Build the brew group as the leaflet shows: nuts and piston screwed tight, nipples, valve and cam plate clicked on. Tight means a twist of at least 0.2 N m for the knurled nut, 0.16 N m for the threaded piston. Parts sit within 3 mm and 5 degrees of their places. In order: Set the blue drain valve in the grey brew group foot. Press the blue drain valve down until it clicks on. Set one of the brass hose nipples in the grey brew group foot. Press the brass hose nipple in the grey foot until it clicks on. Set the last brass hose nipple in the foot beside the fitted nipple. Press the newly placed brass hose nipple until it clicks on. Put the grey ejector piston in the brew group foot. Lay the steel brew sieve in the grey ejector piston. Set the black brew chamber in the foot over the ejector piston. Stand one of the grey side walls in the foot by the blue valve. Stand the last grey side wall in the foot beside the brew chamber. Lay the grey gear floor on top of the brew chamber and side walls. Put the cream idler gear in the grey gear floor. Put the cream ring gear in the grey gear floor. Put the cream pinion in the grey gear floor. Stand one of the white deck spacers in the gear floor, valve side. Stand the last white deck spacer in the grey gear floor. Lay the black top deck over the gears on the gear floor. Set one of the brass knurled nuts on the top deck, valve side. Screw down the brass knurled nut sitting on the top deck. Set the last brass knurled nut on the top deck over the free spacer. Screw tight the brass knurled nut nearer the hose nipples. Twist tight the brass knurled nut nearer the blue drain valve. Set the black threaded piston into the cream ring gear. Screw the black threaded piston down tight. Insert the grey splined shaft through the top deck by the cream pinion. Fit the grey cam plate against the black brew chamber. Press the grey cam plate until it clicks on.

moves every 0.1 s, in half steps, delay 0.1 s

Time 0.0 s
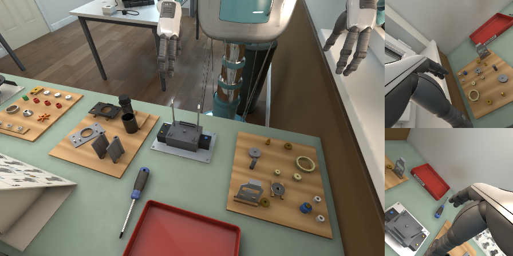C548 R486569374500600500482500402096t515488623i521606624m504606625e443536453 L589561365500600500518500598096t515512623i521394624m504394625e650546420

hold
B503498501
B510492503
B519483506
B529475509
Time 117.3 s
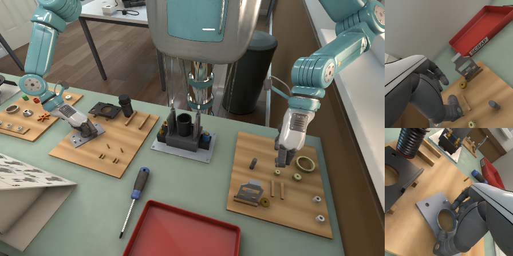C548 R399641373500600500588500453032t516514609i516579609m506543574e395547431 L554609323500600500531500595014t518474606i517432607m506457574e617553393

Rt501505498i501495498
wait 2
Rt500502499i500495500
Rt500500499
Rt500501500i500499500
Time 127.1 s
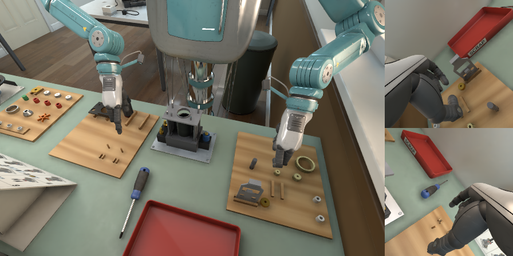C548 R443609361499600500498500400057t515498624i515596625m506544574e390537430 L551610323500600500533500594014t518474606i517432607m506457574e617552393

B471495446
R501498503 B471495444
B475496451
B482497465
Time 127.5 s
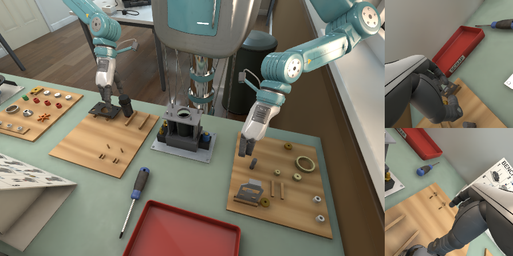C548 R431609386500600500482500402057t515498624i515596625m506544574e390537460 L532609331500600500548500588014t518474606i517432607m506457574e608552389

B492498484
hold
hold
hold
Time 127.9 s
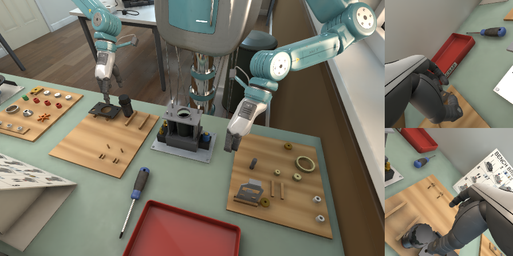C548 R428609393500600500478500402057t515498624i515596625m506544574e392537473 L527609334500600500552500586014t518474606i517432607m506457574e604553388

hold
hold
hold
hold
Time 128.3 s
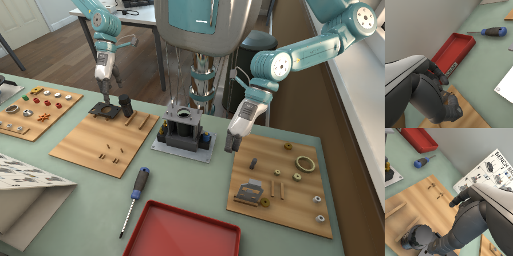C548 R428609393500600500478500402057t515498624i515596625m506544574e391537473 L527609333500600500552500586014t518474606i517432607m506457574e604552388

Lt500501501i500499502
Lt500505508i498493510
Lt501515516i498479517
Lt498530516i498472514
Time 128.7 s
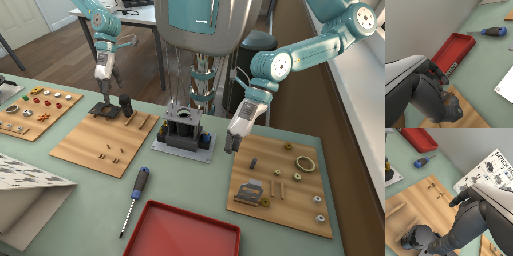C548 R428609393500600500478500402057t515498624i515596625m506544574e391537473 L527609333500600500552500586020t518477611i516427615m506457574e604552388

Lt498528510i500473505
Lt500520502
Lt499510499
Lt499506498i500498499
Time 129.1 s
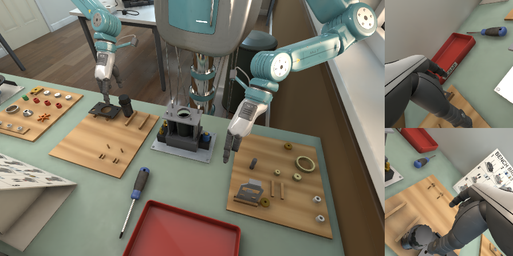C548 R428609393500600500478500402057t515498624i515596625m506544574e391537473 L527609333500600500552500586066t517508624i515396624m506457574e604552388

hold
Li500499500
Lt500496502i500505502
L512504498500498500500t500490502i500514502
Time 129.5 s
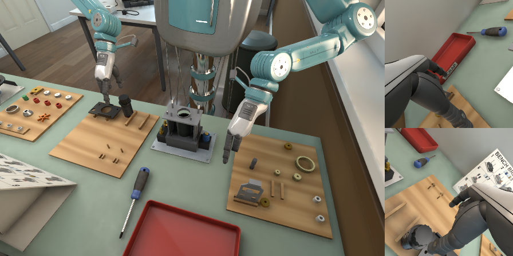C548 R428609393500600500478500402057t515498624i515596625m506544574e391537473 L527609333500600500552500586072t515512623i515394624m506457574e604552388

L528510496500494500500t500486501i500512501
L558522491500490500500t500489500i500511500
L586534485500486500500t500491499i500510499
L606544483500484500500t499489500i500512500
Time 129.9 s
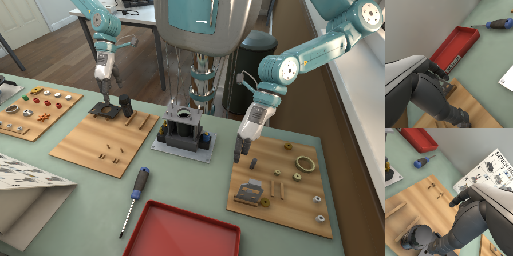C548 R428609393500600500478500402057t515498624i515596625m506544574e391537473 L536613332500600500547500588049t516497625i515410625m506457574e608551389

L613550481500482500500t500487500i500512500
L611552482500482500500t500488500i500512500
L599552484500484500500t500490500i500512500
L572546488501488498500t500491500i500505500
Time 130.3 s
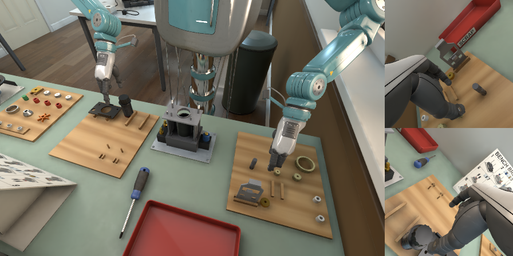C548 R428609393500600500478500402057t515498624i515596625m506544574e391537473 L559623328500600500535500594027t515484624i515426625m506457574e617544394

L542536493499492497500t500492500i500505500
L516522498498496499500t501493499i501510498m500500499
Lt500501500i500501500m499500500
Lt500498500i500502500m500500501
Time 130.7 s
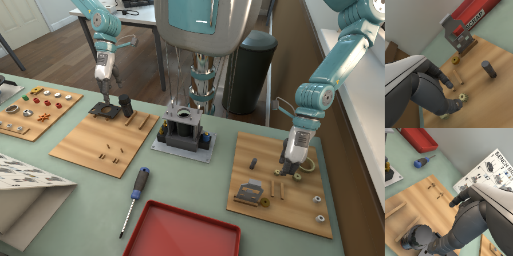C548 R428609393500600500478500402057t515498624i515596625m506544574e391537473 L567630327500600500531500595013t515475624i516435625m506457574e617545397

Lt501484496i502513496m500500498
L500500500t500499500i499500500m501500500
L500512500i499495501
L497528501t499508502m500500501
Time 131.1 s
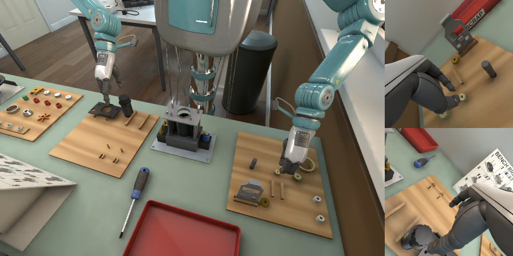C548 R428609393500600500478500402057t515498624i515596625m506544574e391537473 L567630327500600500531500595006t516469623i516439624m507457573e617546397

L497538501
L497538501500498500500t500501500
L497526501
L500510500
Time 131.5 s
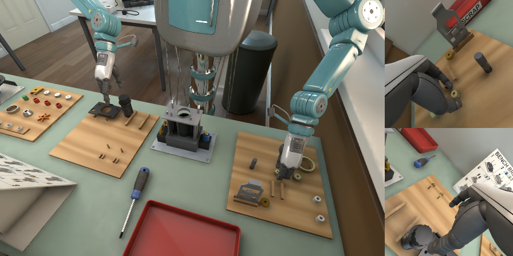C548 R428609393500600500478500402057t515498624i515596625m506544574e391537473 L566637327500600500530500595014t515474624i515432625m506457574e614551398

hold
Lt500498500i500501500
Lt500495500i500504500
Li500505500
Lt500496500i500505500
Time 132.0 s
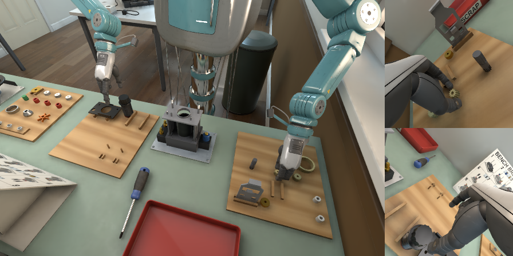C548 R428609393500600500478500402057t515498624i515596625m506544574e391537473 L566638327500600500530500595012t515473624i515434625m506457574e613552398

Lt500496500i500505500
Li500505500
Lt500496500i501505500
Lt500499500i500502500
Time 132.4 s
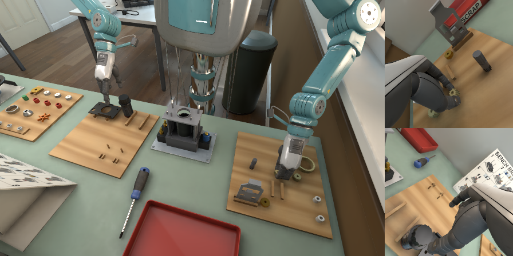C548 R428609393500600500478500402057t515498624i515596625m506544574e391537473 L566638327500600500530500595005t515468624i515439626m506457574e613552398

Lt500496498i501505498m500500499
Lm500500497
Lt500493498i501506498
Lm500500497
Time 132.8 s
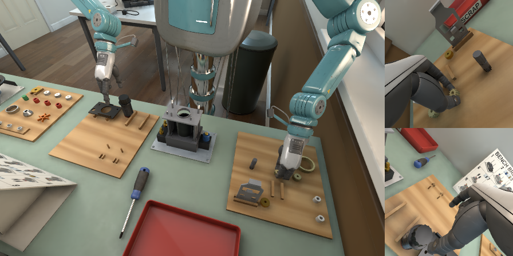C548 R428609393500600500478500402057t515498624i515596625m506544574e391537473 L566638327500600500530500595004t515468624i516441625m506457573e613552398

Lt501493499m500500497
Lt501494499m500500497
hold
Lm500500497
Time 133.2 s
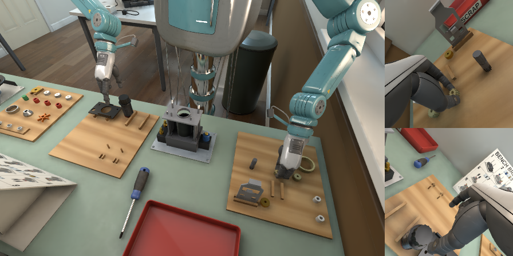C548 R428609393500600500478500402057t515498624i515596625m506544574e391537473 L566638327500600500530500595003t515467624i516441625m507456569e613552398

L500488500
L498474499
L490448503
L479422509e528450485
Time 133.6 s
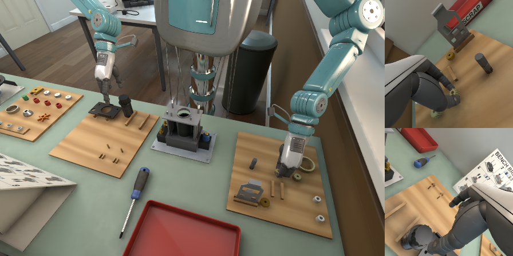C548 R428609393500600500478500402057t515498624i515596625m506544574e391537473 L566635327500600500530500595003t515467624i516441625m507456566e615550398

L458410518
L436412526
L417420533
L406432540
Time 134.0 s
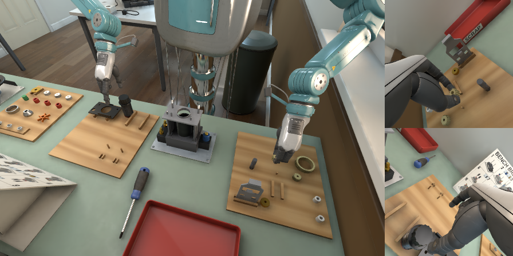C548 R428609393500600500478500402057t515498624i515596625m506544574e391537473 L558618331500600500530500595003t515467624i516441625m507456566e619542395

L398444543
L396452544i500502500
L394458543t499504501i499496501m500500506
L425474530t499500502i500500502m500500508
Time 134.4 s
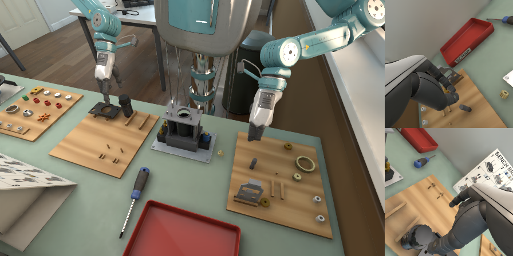C548 R428609393499600500478500402057t515498624i515596625m506544574e391537473 L537605339500600500530500595000t516462623i517446624m507456566e611551393

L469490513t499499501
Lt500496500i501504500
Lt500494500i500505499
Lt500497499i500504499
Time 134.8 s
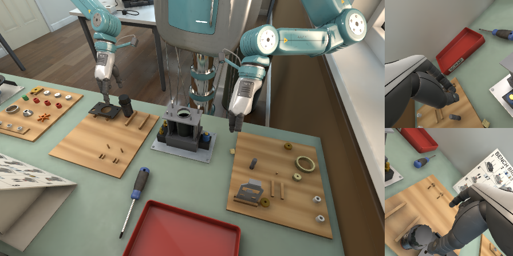C548 R428609393499600500478500402057t515498624i515596625m506544574e391537473 L527601344500600500530500595000t515461624i517447626m507456574e604557392

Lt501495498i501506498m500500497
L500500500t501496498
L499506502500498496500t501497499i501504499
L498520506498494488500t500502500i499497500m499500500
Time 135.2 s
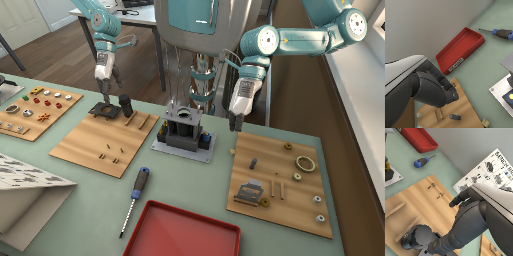C548 R428609393500600500478500402057t515498624i515596625m506544574e391537473 L527601343500600500530500595000t515460624i517449625m507456572e604557392

L497542512497490475500t500510500i499488500m500500502
L498574521494484461500t500513500i498485500m500500503
L497600529492478451500t500511500i499487500
L496610531490478451500
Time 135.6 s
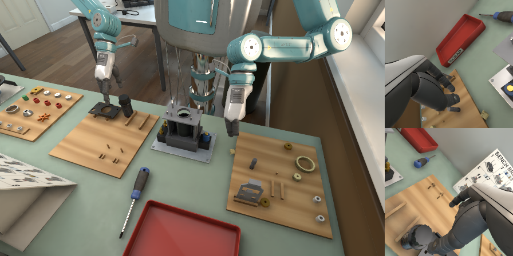C548 R428609393499600500478500402057t515498624i515596625m506544574e391537473 L528611346517598498522498597004t515467624i516439625m506456573e595564393

L496600526489482457500
L498572516492490471500
L500542506495496485500
L501518503
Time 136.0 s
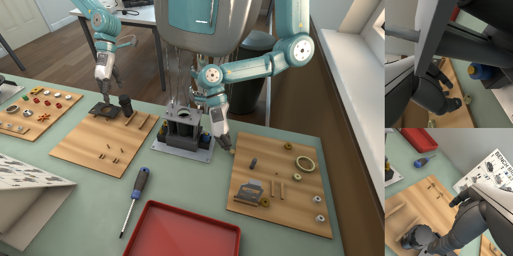C548 R428609393499600500478500402057t515498624i515596625m506544574e391537473 L528630351546588496509499600013t515473624i515433625m506456574e577574398

hold
hold
L505510498500498500500
L512522498500496500500e501498498
